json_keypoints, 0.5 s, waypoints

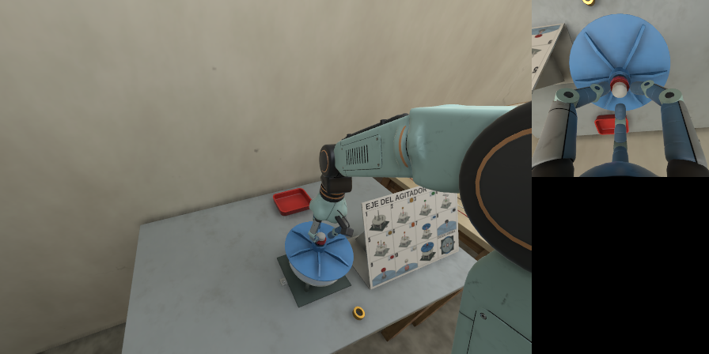R 420 -8 221, 0 0 -100, 40 92 0, 34, tips 0 -25 146, 22 13 146, -22 13 146. Base. Camera 58 200 721, 79 -9 -61, -12 -99 0
{"arm": {"points": [419.4, -7.5, 341.3, 409.0, -32.8, 221.3, 430.6, 17.1, 221.3], "thumb": [0.0, -25.3, 146.4], "index": [21.8, 12.6, 146.5], "middle": [-21.8, 12.6, 146.5]}, "base": [0.0, 0.0, 0.000]}

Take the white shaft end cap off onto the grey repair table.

{"arm": {"points": [418.4, -7.4, 330.4, 408.4, -32.3, 210.5, 429.7, 16.8, 210.4], "thumb": [0.0, -23.0, 146.5], "index": [20.3, 12.0, 146.6], "middle": [-20.3, 12.0, 146.6]}}
